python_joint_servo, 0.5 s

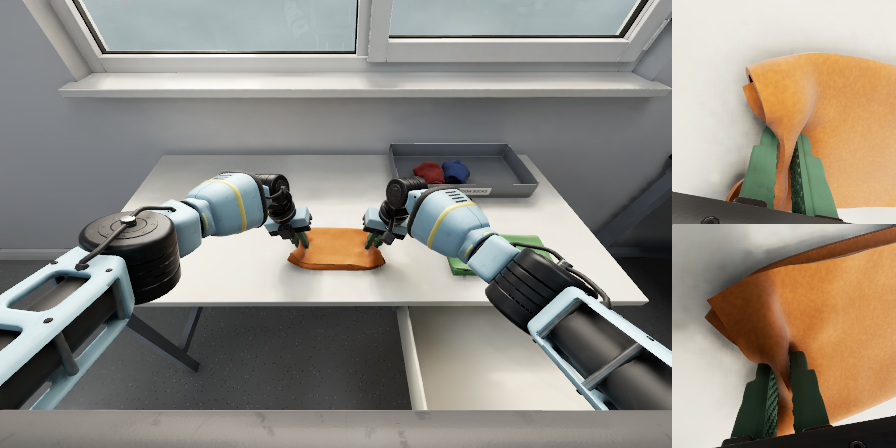R joints 77 9 -59 42 66 -74 27, 615 -100 781, 2 29 -96, 4 96 29, 12. L joints 91 7 -100 33 -74 63 -161, 620 96 779, -2 -27 -96, -4 -96 27, 12. Torso joints 463. Base. Head 0 48. Camera 155 0 1379, 67 0 -74, 0 -100 0
right.servo_j([1.350, 0.154, -1.023, 0.740, 1.144, -1.295, 0.465])
right.gripper.move(0.012)
left.servo_j([1.587, 0.115, -1.739, 0.576, -1.293, 1.095, -2.817])
left.gripper.move(0.012)
torso.move(0.463)
base.move(0.000, 0.000, 0.000)
head.move(0.000, 0.837)

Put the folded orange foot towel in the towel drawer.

right.servo_j([1.349, 0.182, -1.021, 0.814, 1.137, -1.330, 0.510])
right.gripper.move(0.006)
left.servo_j([1.619, 0.164, -1.750, 0.688, -1.308, 1.093, -2.749])
left.gripper.move(0.006)
head.move(0.000, 0.836)
